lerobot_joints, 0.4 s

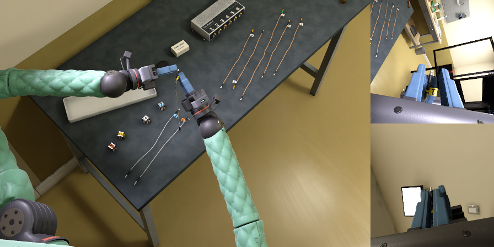R joints 67 -1 -74 82 26 24 -42, 717 456 355, -5 87 50, -10 49 -87, 5. L joints 110 94 -103 131 30 -34 124, 701 485 374, 97 -14 -18, 8 -51 85, 24. Torso joints 675. Camera 278 -306 1581, 25 42 -87, 85 -53 -2
{"right_j1.pos": 67.1, "right_j2.pos": -0.6, "right_j3.pos": -73.9, "right_j4.pos": 81.9, "right_j5.pos": 26.0, "right_j6.pos": 24.5, "right_j7.pos": -41.9, "right_grip.pos": 5, "left_j1.pos": 109.6, "left_j2.pos": 93.6, "left_j3.pos": -103.3, "left_j4.pos": 131.4, "left_j5.pos": 30.3, "left_j6.pos": -33.7, "left_j7.pos": 124.0, "left_grip.pos": 21, "t1.pos": 675.3}

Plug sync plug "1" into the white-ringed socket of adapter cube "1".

{"right_j1.pos": 70.1, "right_j2.pos": -0.1, "right_j3.pos": -76.4, "right_j4.pos": 80.3, "right_j5.pos": 24.1, "right_j6.pos": 28.1, "right_j7.pos": -41.2, "right_grip.pos": 0, "left_j1.pos": 112.6, "left_j2.pos": 99.1, "left_j3.pos": -102.6, "left_j4.pos": 131.9, "left_j5.pos": 52.9, "left_j6.pos": -33.0, "left_j7.pos": 98.7, "left_grip.pos": 21, "t1.pos": 675.5}
